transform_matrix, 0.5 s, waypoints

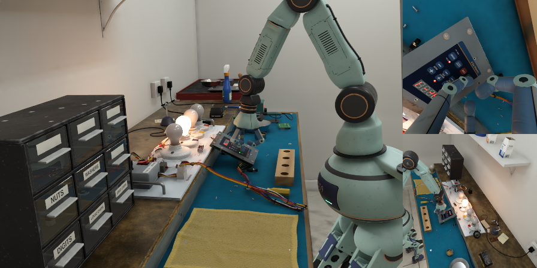R 305 -215 928, 13 -5 -99, -13 99 -6, 9, tips 0 0 147, 16 9 109, -16 9 109. Base. Camera 624 1166 1385, -11 -96 -27, -99 13 -4
matrix: -0.983 -0.131 0.127 0.305 -0.138 0.989 -0.048 -0.215 -0.119 -0.065 -0.991 0.928; gripper: 0.009; thumb: 0.000 0.000 0.147; index: 0.016 0.009 0.109; middle: -0.016 0.009 0.109
base: 0.000 0.000 0.000

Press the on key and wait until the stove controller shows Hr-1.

matrix: -0.983 -0.131 0.127 0.305 -0.138 0.989 -0.048 -0.216 -0.119 -0.065 -0.991 1.000; gripper: 0.010; middle: -0.016 0.010 0.109
